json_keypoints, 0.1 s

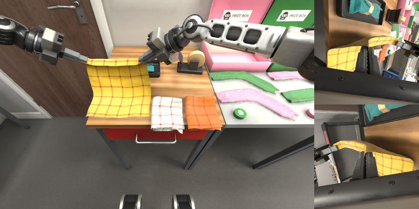R 562 53 948, 20 77 -60, 11 -63 -77, 2. L 560 271 948, 22 -76 -61, -10 -63 77, 2. Base. Head 0 52. Camera 115 0 1250, 62 0 -79, 0 -100 0
{"right": {"points": [538.5, -39.3, 1020.1, 561.2, 60.3, 956.2, 563.5, 46.5, 939.2]}, "left": {"points": [534.1, 363.2, 1020.5, 559.1, 264.5, 956.1, 561.2, 278.4, 939.2]}, "base": [0.0, 0.0, 0.000], "head": [0.000, 0.908]}

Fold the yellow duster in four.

{"right": {"points": [552.7, -36.4, 1018.1, 578.7, 62.0, 953.5, 581.3, 47.2, 936.1]}, "left": {"points": [548.9, 362.3, 1017.7, 576.7, 264.8, 952.4, 579.0, 279.7, 935.1]}}
